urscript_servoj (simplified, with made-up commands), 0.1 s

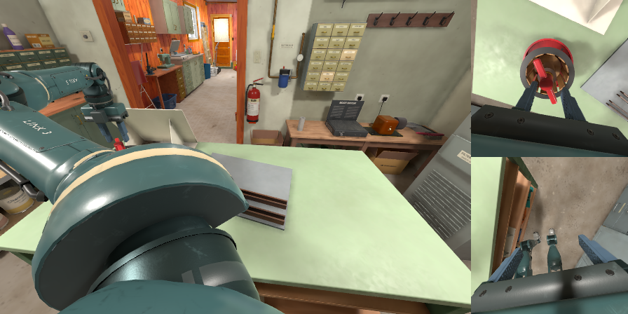R joints 131 42 -125 120 -66 72 -115, 379 -171 1079, 0 0 -100, 0 -100 0, 110. L joints 67 136 -84 66 -71 87 -4, -59 748 1088, 0 1 -100, 91 -41 0, 47. Torso joints 443. Base. Head 63 35. Camera 69 78 1388, 37 72 -58, 89 -46 0
right: servoj([2.2929, 0.7318, -2.1799, 2.0885, -1.1447, 1.2641, -2.0151])
right: rq_move(0)
left: servoj([1.1765, 2.3780, -1.4650, 1.1450, -1.2464, 1.5251, -0.0777])
left: rq_move(146)
set_torso([0.443])
set_base([0.000, 0.000, 0.0000])
set_head([1.0948, 0.6182])

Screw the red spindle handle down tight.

left: servoj([1.1374, 2.4137, -1.4217, 1.2807, -1.2266, 1.5216, 0.0508])
set_base([0.000, 0.000, 0.0002])
